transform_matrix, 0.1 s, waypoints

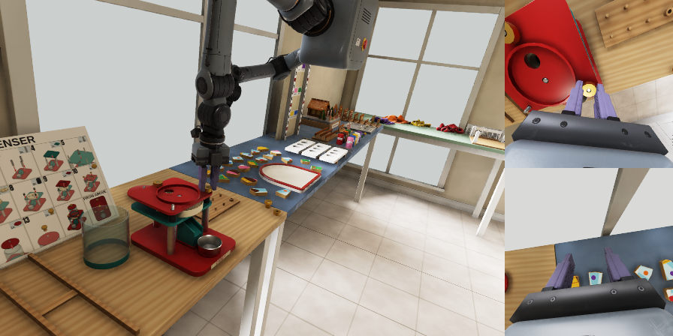R 486 95 198, 55 -3 -84, 1 -100 4, 57. L 119 569 170, 1 0 -100, -53 -85 -1, 24. Base. Camera -370 1253 550, 43 -83 -35, -86 -50 12
right matrix: 0.837 0.012 0.547 0.486 0.033 -0.999 -0.028 0.095 0.546 0.041 -0.837 0.198; gripper: 0.057
left matrix: 0.845 -0.535 0.012 0.119 -0.535 -0.845 0.000 0.569 0.010 -0.007 -1.000 0.170; gripper: 0.024
base: 0.000 0.000 0.000

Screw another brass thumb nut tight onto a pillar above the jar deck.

right matrix: 0.839 0.002 0.544 0.486 0.023 -0.999 -0.032 0.095 0.543 0.040 -0.839 0.198; gripper: 0.056
left matrix: 0.343 -0.939 0.003 0.119 -0.939 -0.343 -0.008 0.570 0.009 0.000 -1.000 0.170; gripper: 0.035
